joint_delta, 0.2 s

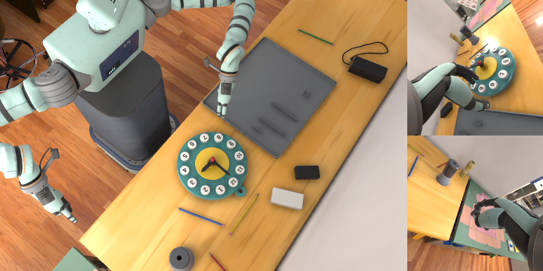R joints 127 138 -94 131 -124 93 -170, 365 -477 268, -3 -4 -100, 94 -34 -1, 0, tips 28 65 80, 24 92 102, 4 34 54. L joints 85 68 -59 118 103 -68 33, 500 101 172, 0 0 -100, -55 84 0, 50, tips 12 -8 105, 20 -71 105, 6 -70 106. Torso joints 156. Base. Camera 778 -375 1198, -23 31 -92, 79 61 1

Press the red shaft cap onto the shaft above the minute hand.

done
